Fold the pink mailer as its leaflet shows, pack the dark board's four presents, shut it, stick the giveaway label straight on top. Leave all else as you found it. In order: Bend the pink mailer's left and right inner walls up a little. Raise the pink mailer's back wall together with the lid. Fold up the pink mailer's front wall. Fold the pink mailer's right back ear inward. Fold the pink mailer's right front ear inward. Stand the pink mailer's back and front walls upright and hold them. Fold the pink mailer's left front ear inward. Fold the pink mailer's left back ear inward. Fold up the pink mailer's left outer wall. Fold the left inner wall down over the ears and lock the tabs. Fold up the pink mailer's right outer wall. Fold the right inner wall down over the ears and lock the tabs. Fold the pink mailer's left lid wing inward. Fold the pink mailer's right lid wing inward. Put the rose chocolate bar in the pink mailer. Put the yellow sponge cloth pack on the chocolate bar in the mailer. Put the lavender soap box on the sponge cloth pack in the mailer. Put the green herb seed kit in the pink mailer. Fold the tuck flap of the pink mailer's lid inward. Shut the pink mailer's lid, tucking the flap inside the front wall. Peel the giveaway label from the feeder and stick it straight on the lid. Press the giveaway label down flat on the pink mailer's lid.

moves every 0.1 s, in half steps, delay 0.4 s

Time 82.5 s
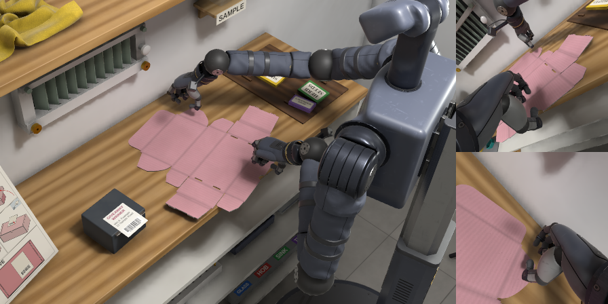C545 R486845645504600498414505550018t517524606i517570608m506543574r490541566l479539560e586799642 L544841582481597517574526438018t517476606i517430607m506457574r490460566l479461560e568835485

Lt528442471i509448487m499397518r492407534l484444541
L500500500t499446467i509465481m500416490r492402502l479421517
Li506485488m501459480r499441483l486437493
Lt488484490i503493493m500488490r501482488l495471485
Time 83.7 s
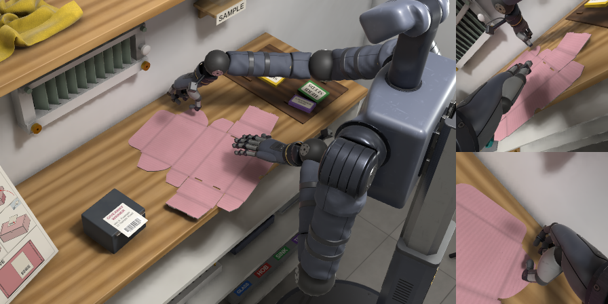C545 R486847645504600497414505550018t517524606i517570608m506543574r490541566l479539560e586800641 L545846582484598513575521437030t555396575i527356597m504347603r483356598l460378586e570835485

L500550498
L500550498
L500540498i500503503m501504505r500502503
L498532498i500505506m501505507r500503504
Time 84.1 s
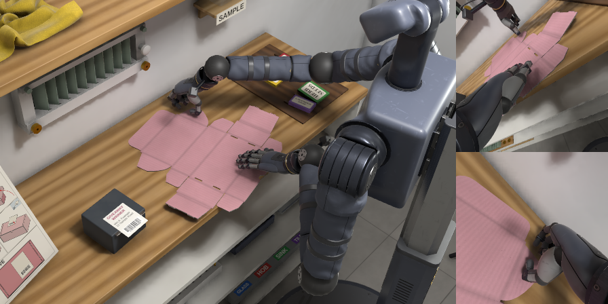C545 R486851645504600497414505550018t517524606i517570608m506543574r490541566l479539560e586801641 L549857581492599507576511436030t555396574i527356597m504347602r483356598l460377585e571835484

Li501505507m501507509r500504506
R497502504 Li501508509m501508511r500505507
Li501508510m501509512r500506508l500501501
Li501507509m501510513r500508510
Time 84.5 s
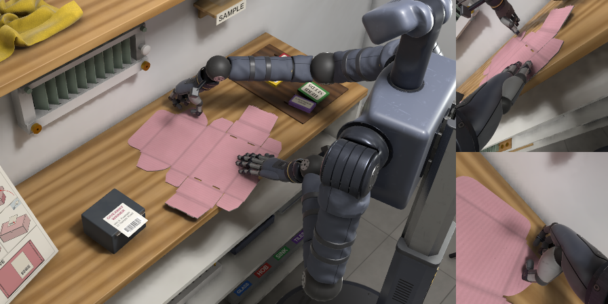C545 R487850644504600498414505550018t517524606i517570608m506543574r490541566l479539560e586801641 L549862582486598512576518437036t555396574i526352590m504340592r482350590l460377585e572834481

R493504505 Li501507509m501511514r500508510
Li501508510m501512514r500509510l499501501
L498526498i501510511m501513515r500509511
Li501511512m502514516r500510511l499500500
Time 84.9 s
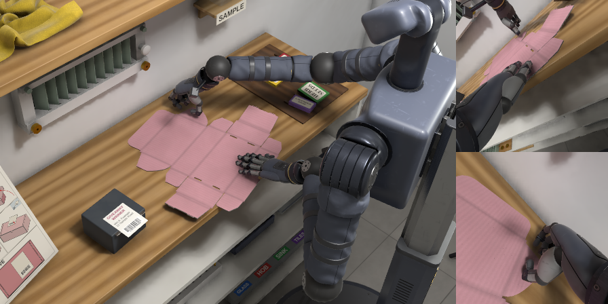C545 R487850644504600498414505550018t517524606i517570608m506543574r490541566l479539560e586801641 L549862582485598512575519437035t555396574i527352591m504340593r482350591l460377585e572834481

Lm502514516r501511512l500499499
Li501511511m502515516
R495512503498498498500 Li501511511m502516517r501512512
R496524501 L503532494485502483500i500511511m501517517
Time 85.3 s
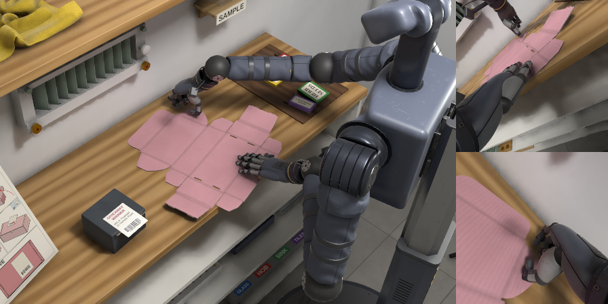C545 R486850645504600498414505550018t517524606i517570608m506543574r490541566l479539560e586801640 L549862582485598513575520437034t555396574i527353593m504342595r482352593l460378586e572834481

R500522498 L503532494m501518517
R507514493 Li500511511m501518518r500511511
R510508492 Lm502518518
R509508494 Lm502518518
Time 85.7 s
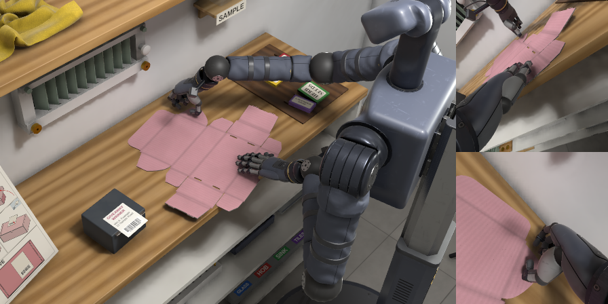C545 R486851645505600497413505550018t517524606i517570608m506543574r490541566l479539560e585801640 L548861582484598514575521438032t555396574i527356595m504344598r482354596l460377585e572834481

R505504497499500496500
R500496498497500493500t500499501i500499501 Lm502519517r501510510
R500488500494500489500 Lm502519517
R498480502491500484500
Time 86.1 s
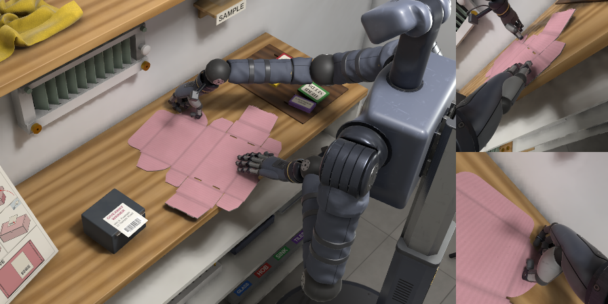C545 R487853643504600497413505549017t517524606i517570607m506543574r490541566l479539560e587802640 L548861582484598514575521437030t555396574i527357597m504345600r482355598l460377585e572834481

R498474502490500480500i500496499 Lm502519517
R498470502486500475500i501496499 Lr501509509
R502466498485500473500i501495498
R505462495485500473500 Li500509509m502519517
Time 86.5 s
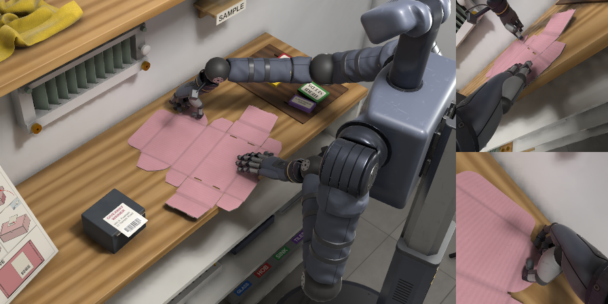C545 R488851643509600495413510549019t517524607i516573609m506543574r490541566l479539560e585801640 L548861583484598514575522437030t555396574i527358598m504346601r482356598l460377585e572834481

R503470496490500480500i501493498 Lr501508508
R495488505i501492497 Li501508508m502520517
R489514514i501491497
R487540518 Li501507508
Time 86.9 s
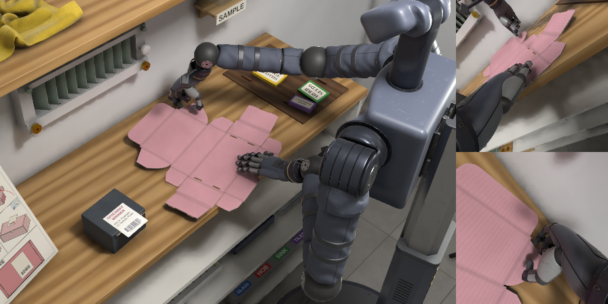C545 R488845642525596486417529547020t517523607i516574609m506543574r490541566l479539560e577794638 L548860583484598514575522437029t555396574i527358598m504346601r482356598l460377585e572834481

R489550516i500501501 Li500507508
R495546507i499504501 Li500507508m502520518r501507507
R504530501498500500500 Li500510510
R509514496498500498500 Li500507507m502521518
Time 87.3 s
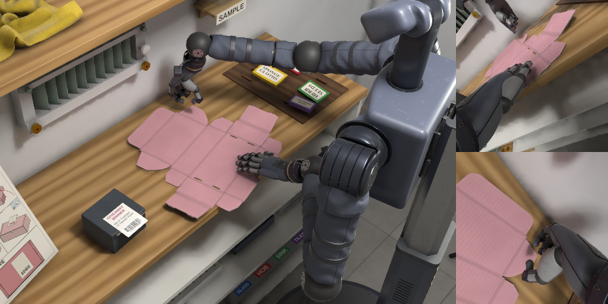C545 R488841643533592481420538546017t517523607i517567607m506543574r490541566l479539560e572788636 L548860582484598514575522437029t555396574i527358598m504346601r482356598l460377585e572834481

R511496494497500493500 Li500512511m502521519
R511482494496500491500 Li500510509
R511466494492500486500 Li500508508
R514452490489500482500 Li500506506m502522519
